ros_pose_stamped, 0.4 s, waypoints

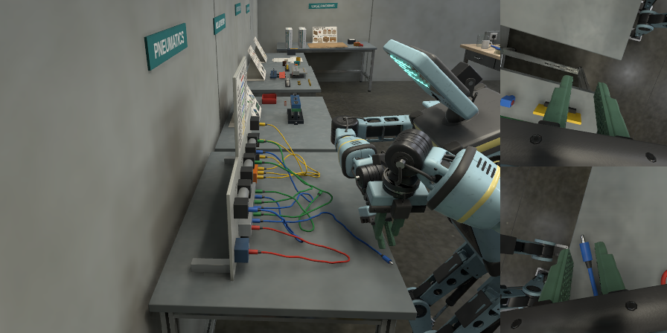R 318 151 60, -22 45 -86, 89 45 1, 26. L 409 413 276, 2 -25 -97, -100 -5 -1, 26. Base. Camera 655 1172 761, 6 -91 -40, -100 -6 -2
right_pose: {position: {x: 0.3181, y: 0.1506, z: 0.0599}, orientation: {x: -0.506, y: -0.822, z: -0.140, w: 0.220}}
right_gripper: {position: 0.0263}
left_pose: {position: {x: 0.4089, y: 0.4128, z: 0.2762}, orientation: {x: 0.719, y: -0.684, z: 0.093, w: 0.085}}
left_gripper: {position: 0.0263}
base: {forward: 0.0000, left: 0.0000, turn_left: 0.000}

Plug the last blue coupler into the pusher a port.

right_pose: {position: {x: 0.3164, y: 0.1508, z: 0.0140}, orientation: {x: -0.501, y: -0.825, z: -0.137, w: 0.224}}
left_pose: {position: {x: 0.4089, y: 0.4128, z: 0.2760}, orientation: {x: 0.719, y: -0.684, z: 0.093, w: 0.086}}
base: {forward: 0.0002, left: 0.0000, turn_left: 0.000}
